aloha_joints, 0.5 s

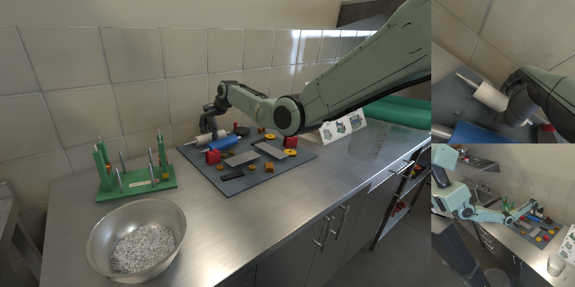R joints 26 42 54 4 -59 -7, 779 -308 45, 0 0 -100, 94 -34 0, 59, tips 20 17 149, 27 95 150, 5 96 150, -16 96 145. Torso joints 750. Base. Camera 209 378 448, 55 -71 -45, -79 -61 -2
[0.458, 0.733, 0.939, 0.076, -1.033, -0.123, 0.51, 0.020, 0.017, 0.149, 0.027, 0.095, 0.150, 0.005, 0.096, 0.150, -0.016, 0.096, 0.145, 0.750, 0.000, 0.000, 0.000]

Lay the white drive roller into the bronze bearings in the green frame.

[0.458, 0.733, 0.939, 0.075, -1.033, -0.123, 0.31, 0.020, 0.027, 0.148, 0.027, 0.086, 0.150, 0.005, 0.086, 0.150, -0.016, 0.085, 0.145, 0.750, 0.000, 0.000, 0.000]
